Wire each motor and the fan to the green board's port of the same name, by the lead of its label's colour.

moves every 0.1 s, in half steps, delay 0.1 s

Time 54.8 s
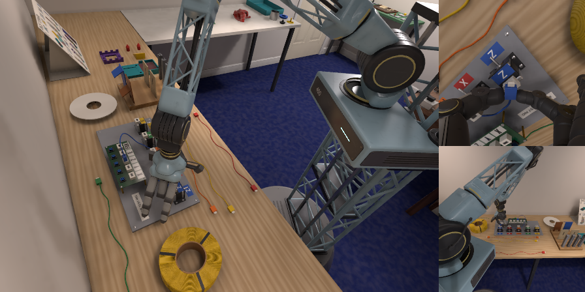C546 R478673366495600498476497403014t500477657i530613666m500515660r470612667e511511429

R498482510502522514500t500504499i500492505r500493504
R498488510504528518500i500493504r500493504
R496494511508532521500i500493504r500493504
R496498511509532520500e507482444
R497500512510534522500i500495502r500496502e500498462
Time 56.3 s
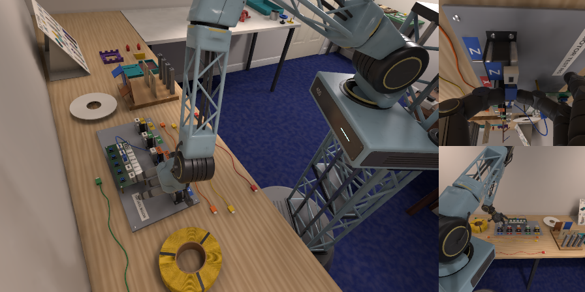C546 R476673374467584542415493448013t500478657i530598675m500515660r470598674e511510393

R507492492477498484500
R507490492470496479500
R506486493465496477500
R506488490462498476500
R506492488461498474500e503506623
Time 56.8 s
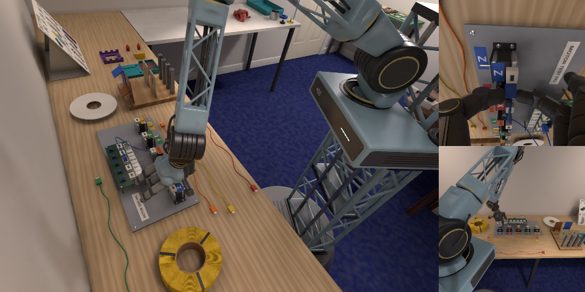C546 R478671372480596521415494448013t500478657i530598675m500515660r470598674e512505409

R506494488464498475500e499524624
R504496489471498481500e499530606
R503498492478500486500
hold
R500500500
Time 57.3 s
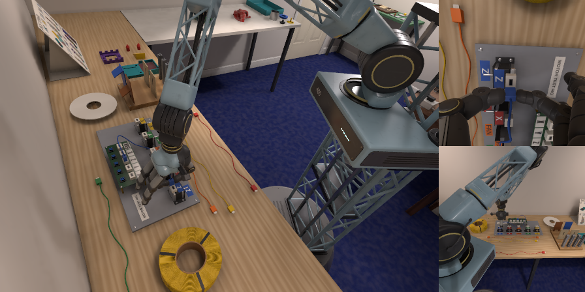C546 R479670368497600496415495448013t500478657i530598675m500515660r470598674e513510434

hold
hold
R500496500t500504498m500494498
R500492500500498500500t500505497i500499501m500492497r500498501
R502482499500494500500i500498501
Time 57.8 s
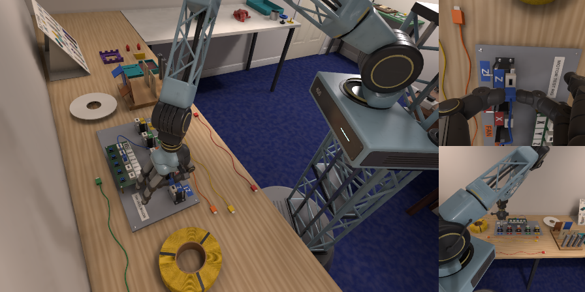C546 R479670369497600496414495448013t500478657i530598675m500515660r470598674e513510436

R502472499501486502500t500506497m500491496r500497501
R501470497504470503500i500498501r500498501
R503476496507452506500
R505486496508440507500e503494501
R506494495508436507500e501498502
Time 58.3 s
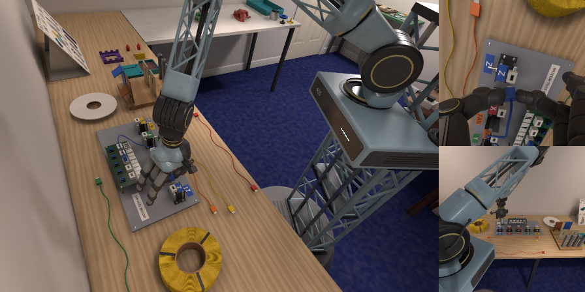C546 R479664368495600498431495427013t500479657i530595676m500515660r470595676e515506437

R506498495506436508500
R505500496504434509500
R506500495505434511500e504494503
R507500497503436512500
R506500495501436511500
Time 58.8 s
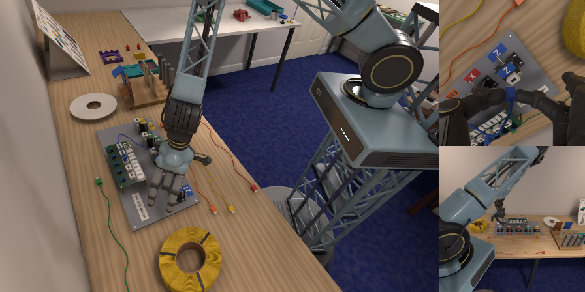C546 R481664367487599498485496401013t500479657i530595676m500515660r470595676e515505437

R506500495498434510500
R505504497498434510500e505500520
R505508497498438510500
R505514496497450508500
R503520496496464506500
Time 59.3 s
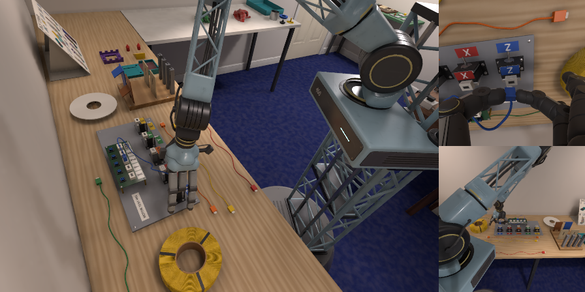C546 R482665365483598488542496409013t500479657i530595676m500515660r470595676e517505440

R502518499497482504500e493518512
R501512502e494514510
R500504500500500500500e497506504
hold
hold
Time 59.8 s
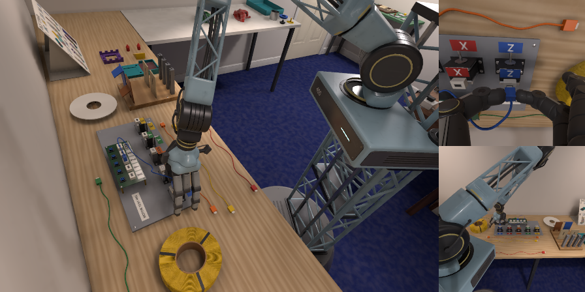C546 R483668365482597484552496415013t500479657i530595676m500515660r470595676e515508442

R501500502
hold
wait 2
R497502499503500496500t500507497i500501499m500488495r500501499
R496504497505498491500t500512494i500504498m500480489r500504498
R496504495505498491500t500516491i500503499m500475484r500503499
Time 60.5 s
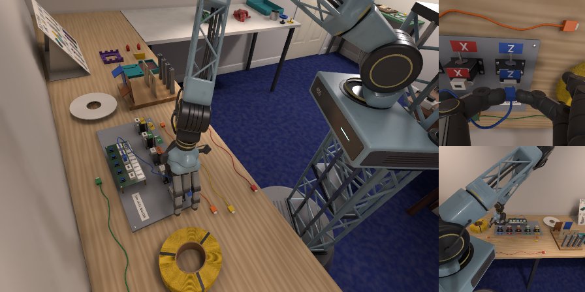C546 R482668365484598485552496415012t500479657i530595676m500514661r470595676e515508441

R499506498i500501500m500475484r500501500
R501506497501500497500t500517491i500498501r500498501
R501508497i500497501m500475485r500497501
hold
hold
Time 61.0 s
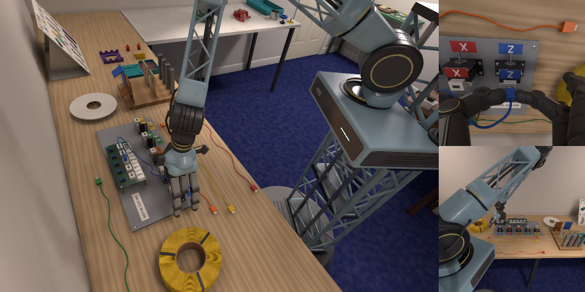C546 R482669365488598487553495415011t500479657i530595676m500514660r470595676e514509439

hold
R500502500498500505500
R500502500495500509500
R500502500495502509500
R500504500495502504500
R500506500497500504500
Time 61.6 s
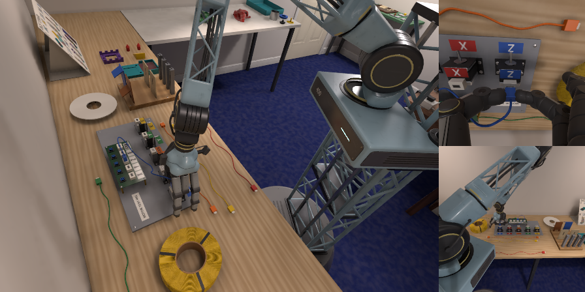C546 R482669365483597485552496415011t500479657i530595676m500514660r470595676e515508439

R500508500
hold
hold
hold
R497504499498500501500
hold
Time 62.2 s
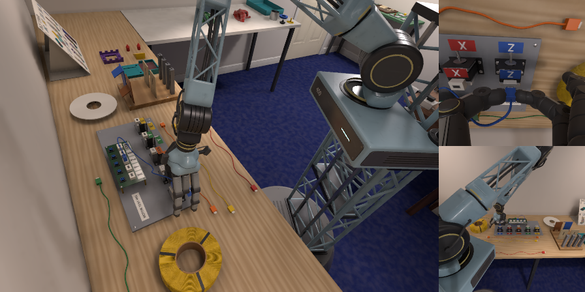C546 R482669365482597484552496415011t500479657i530595676m500514660r470595676e515508440

R497504499497500504500
hold
R497506499
R496508497
hold
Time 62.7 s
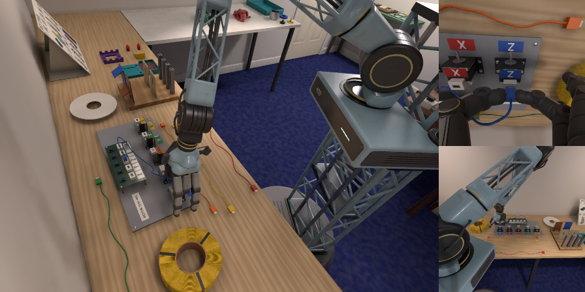C546 R482669365480597483552496415011t500479657i530595676m500514660r470595676e515509441

R497508499
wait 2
R497504499498500501500
R496502497497500504500
R496504497495500504500
hold
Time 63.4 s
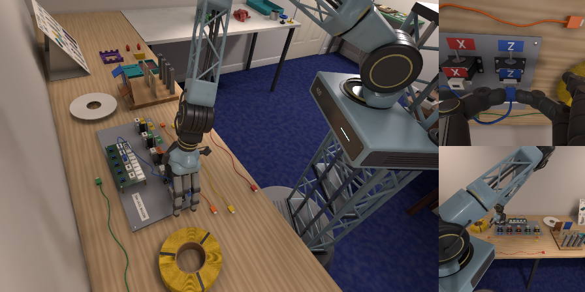C546 R482669365479596482552496415011t500479657i530595676m500514660r470595676e515509442

R497506499
R497508499499500503500
hold
hold
R496508497
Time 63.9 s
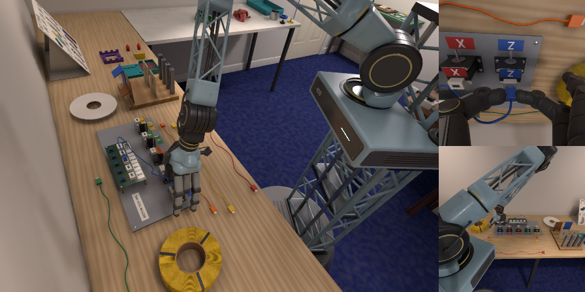C546 R482669365477596481553496415011t500479657i530595676m500514660r470595676e515510445

hold
hold
R497514499t500518490i500499500m500472483r500499501
R499518498497500504500
R500522500496500506500
R500526500496500506500t500518491m500471481
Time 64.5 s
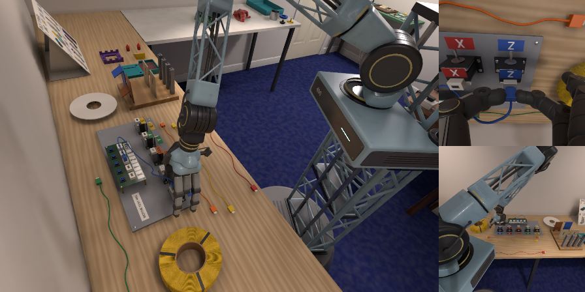C546 R482670365477595481553496415011t500479656i530594676m500514660r470595676e515512446

R502524499
R502526499497500504500
hold
R502522499
R502514499
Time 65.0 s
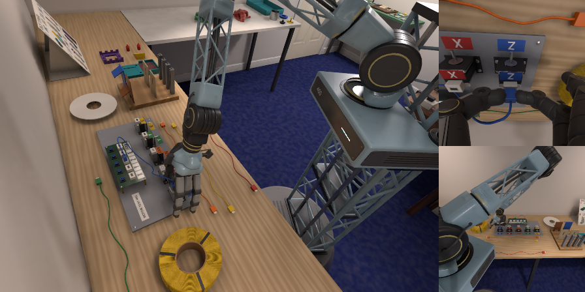C546 R482671365473594479553496415011t500479656i530594676m500514658r470594677e514517451

R502508499
hold
R502508499
hold
hold
R503506501t500509496m500484492
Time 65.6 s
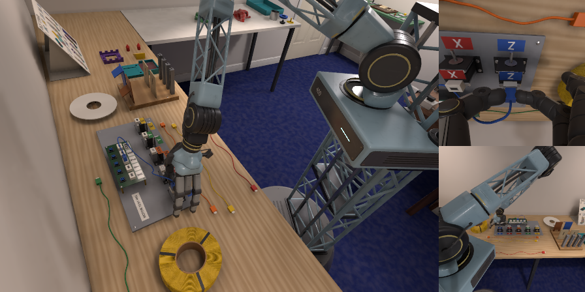C546 R482671365473594479553496415011t500479656i530594676m500514659r470594677e515516451

R502504499t500500499m500499500
R502504499t500499500m500500501
R502504499m500501500
Rt500499500
Ri500502499m500501499r500502499
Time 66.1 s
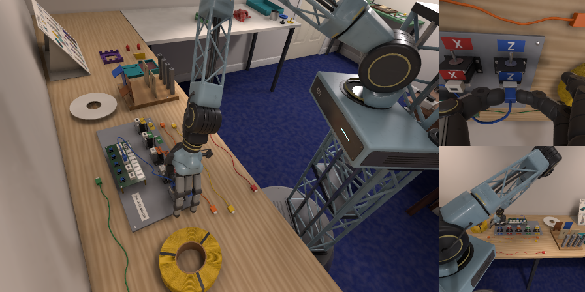C546 R482671365473594479553496415014t500477656i530594676m500515660r470594677e515516451

R502496499t500495501i500506498m500505500r500506497
R500490500t500491502i500517491m500511500r500517491
R499478498502500499500t500490503i500520489m500510501r500517491
R500472500504500498500t500496501i500519488m500506501r500516490
R502468499507500492500t500501500i500514490r500513490
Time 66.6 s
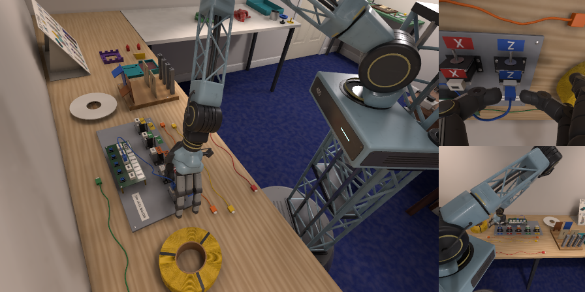C546 R482669365473594479553496415030t500470658i530608669m500524659r470608670e516514451

R501466502510500489500t500504499i500509493r500511491
R497462499511500486500t500503500i500506495r500509493e519432433
R497464499513500485500e515458462
R496464502514500482500e507484492
R499464498516500482500e500504513
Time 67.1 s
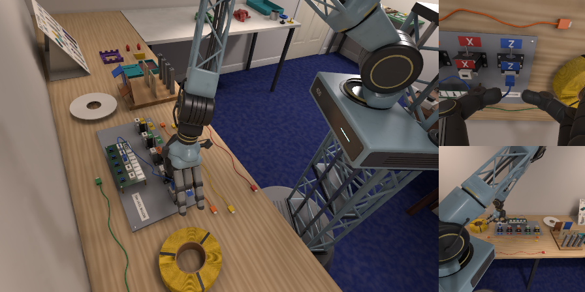C546 R482660365482597486553498415031t500472658i530624658m500526660r470624658e519499438

R501464497515500480500
R502468499516500482500
R500470500514500482500
R502480499
R500492500
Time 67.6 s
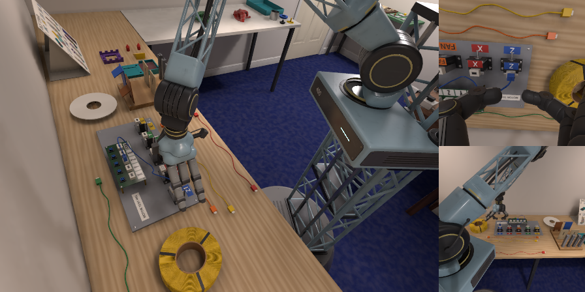C546 R483651365498600499553500415030t500472658i530624658m500526660r470624657e519500439

R499500503502500499500
hold
hold
hold
hold
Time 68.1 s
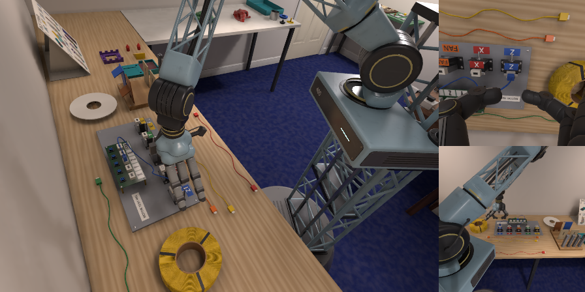C546 R483650365500600501553501415030t500472658i530624658m500526660r470624657e519500439

R502500519500506500500
R504500547500514500500
R506498583500524500500e528480549
R509498608500532500500e537476564
R509500622500538500500e543472568
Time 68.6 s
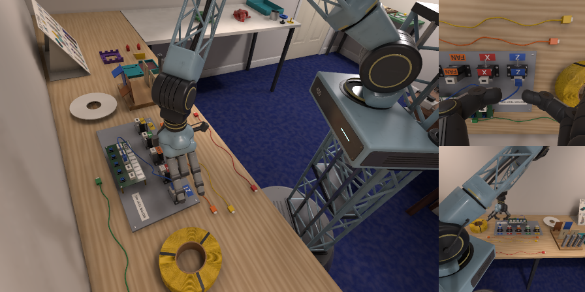C546 R484650377500600501542501409030t500472658i530624658m500526660r470624657e524496448

R511500625500538500500e546472565
R510500628500538500500e548474564
R510500628500538500500e550478563
R510498628500538500500e551482560
R511498625500538500500e550484558
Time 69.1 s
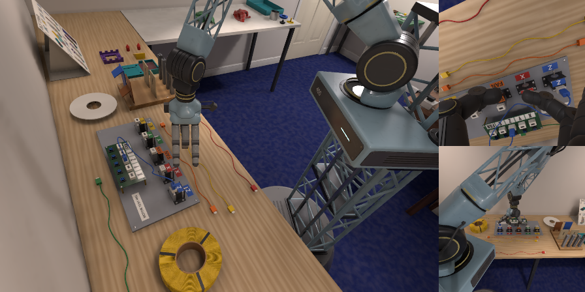C546 R486650407500600500512500401030t500472658i530624658m500526660r470624657e535491461

R512500627502538499500e549486557
R510500628502538499500e550490554
R510500628500538500500e549494552
R509500626500538500500e548496550
R510506624502540499500e543502548
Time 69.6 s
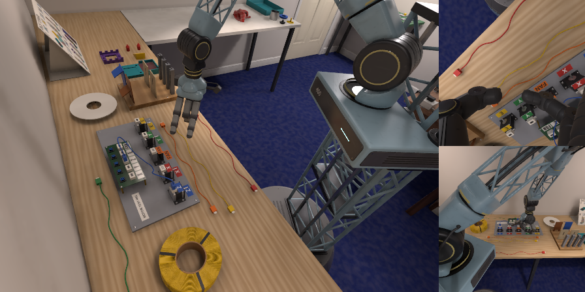C546 R489650440500600500477500403030t500472658i530624658m500526660r470624657e548488476

R509514622502540499500e535510545
R508526616500540500500e525518543
R507540609501540502500e512528539
R507562590503540501500e492542530
R506576568502536499500
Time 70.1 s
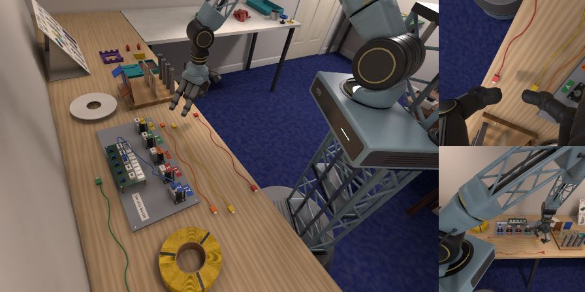C546 R492655471500600500444500417030t500472658i530624658m500526660r470624657e557492489

R502580541502526499500
R501574521501516502500
R501556506
R501534502503502501500
R499514498
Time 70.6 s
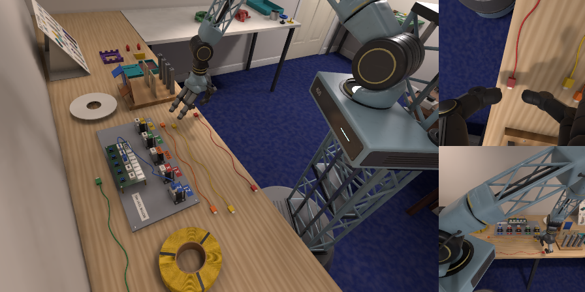C546 R493674482500600500428500431030t500472658i530624658m500526660r470624657e550504493

hold
hold
hold
hold
hold
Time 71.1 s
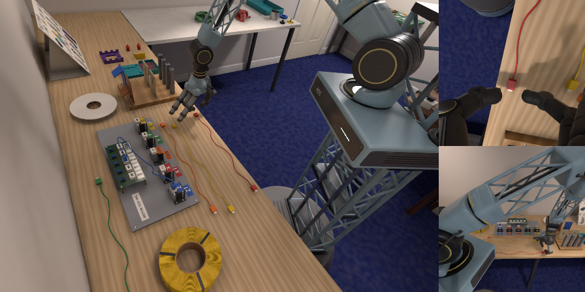C546 R493676482500600501428501431030t500472658i530624658m500526660r470624657e548505492

R499498498
R497498499
hold
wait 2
R502508499
R502518499
